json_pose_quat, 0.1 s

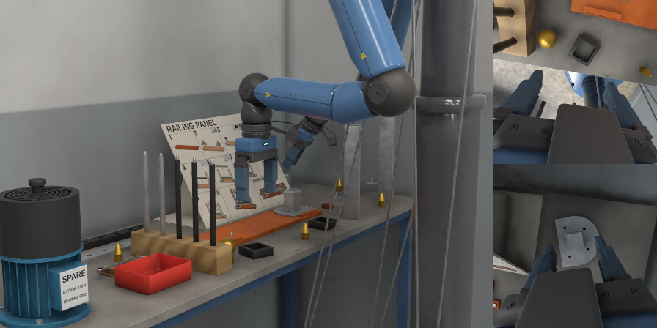R 562 -430 99, 47 16 -87, 32 -95 0, 60. L 230 210 153, 0 0 -100, 0 -100 0, 94. Base. Camera -696 1489 483, 59 -79 -17, -80 -60 -1
{"right": {"position": [0.562, -0.430, 0.099], "rotation": [0.043, -0.954, -0.156, -0.254], "gripper": 0.060}, "left": {"position": [0.230, 0.210, 0.153], "rotation": [0.000, -1.000, 0.000, 0.000], "gripper": 0.094}, "base": [0.000, 0.000, 0.000]}

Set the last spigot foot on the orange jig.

{"right": {"position": [0.570, -0.427, 0.072]}, "left": {"position": [0.231, 0.210, 0.153]}}
